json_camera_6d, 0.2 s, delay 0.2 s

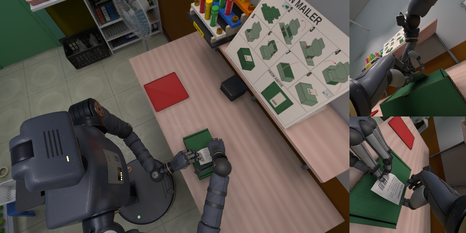R 205 177 959, 31 32 90, -26 -88 40, 36, tips 15 22 124, 21 73 126, 4 73 125, -12 73 122, -28 75 109. L 116 211 950, 86 -19 46, -29 57 77, 0, tips 16 -40 124, 23 -49 125, 4 -52 126, -12 -48 121, -27 -49 110. Base. Camera 1926, -7 -40 -91
{"right": {"position": [0.205, 0.177, 0.959], "rotation": [-0.915, 0.359, 0.185, -0.264, -0.877, 0.401], "gripper": 0.036, "thumb": [0.015, 0.022, 0.124], "index": [0.021, 0.073, 0.126], "middle": [0.004, 0.073, 0.125], "ring": [-0.012, 0.073, 0.122], "little": [-0.028, 0.075, 0.109]}, "left": {"position": [0.116, 0.211, 0.950], "rotation": [0.415, 0.799, -0.436, -0.286, 0.570, 0.770], "gripper": 0.000, "thumb": [0.016, -0.040, 0.124], "index": [0.023, -0.049, 0.125], "middle": [0.004, -0.052, 0.126], "ring": [-0.012, -0.048, 0.121], "little": [-0.027, -0.049, 0.110]}, "base": [0.000, 0.000, 0.000]}

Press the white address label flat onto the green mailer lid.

{"right": {"position": [0.206, 0.182, 0.969], "rotation": [-0.915, 0.359, 0.184, -0.264, -0.877, 0.401], "gripper": 0.036, "thumb": [0.015, 0.022, 0.124], "index": [0.021, 0.073, 0.126], "middle": [0.004, 0.073, 0.125], "ring": [-0.013, 0.073, 0.122], "little": [-0.028, 0.074, 0.109]}, "left": {"position": [0.114, 0.210, 0.950], "rotation": [0.415, 0.798, -0.436, -0.286, 0.570, 0.770], "gripper": 0.000, "thumb": [0.017, -0.054, 0.119], "index": [0.020, -0.039, 0.121], "middle": [0.004, -0.046, 0.123], "ring": [-0.012, -0.047, 0.120], "little": [-0.027, -0.049, 0.110]}, "base": [0.000, 0.000, 0.000]}
